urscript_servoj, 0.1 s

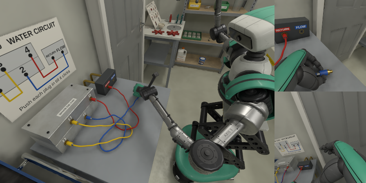R joints 96 65 -18 103 -82 84 -112, 446 -248 470, 24 82 -52, 97 -16 18, 96, tips 15 -12 123, 21 106 124, 4 106 125, -13 107 122, -28 104 102. L joints 66 63 -59 109 85 -42 42, 549 126 21, -9 -64 -77, -99 15 0, 4, tips 15 -33 124, 16 -59 125, 7 -45 62, -10 -44 56, -22 -42 51. Torso joints 189. Base. Camera 325 718 603, 31 -66 -68, -91 -41 -1
servoj([1.6767, 1.1263, -0.3085, 1.7953, -1.4305, 1.4736, -1.9566]) # right
rq_move(0) # right
set_thumb([0.015, -0.012, 0.123]) # right
set_index([0.021, 0.106, 0.124]) # right
set_middle([0.004, 0.106, 0.125]) # right
set_ring([-0.013, 0.107, 0.122]) # right
set_little([-0.028, 0.104, 0.102]) # right
servoj([1.1574, 1.1046, -1.0321, 1.9033, 1.4812, -0.7354, 0.7406]) # left
rq_move(245) # left
set_thumb([0.015, -0.033, 0.124]) # left
set_index([0.016, -0.059, 0.125]) # left
set_middle([0.007, -0.045, 0.062]) # left
set_ring([-0.010, -0.044, 0.056]) # left
set_little([-0.022, -0.042, 0.051]) # left
set_torso([0.189])
set_base([0.000, 0.000, 0.0000])

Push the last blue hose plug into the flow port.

servoj([1.1944, 0.9798, -1.0649, 1.9056, 1.2526, -0.7726, 0.9926]) # left
rq_move(255) # left
set_thumb([0.017, -0.044, 0.121]) # left
set_index([0.018, -0.049, 0.121]) # left
set_middle([0.007, -0.045, 0.063]) # left
set_base([0.000, 0.000, -0.0001])
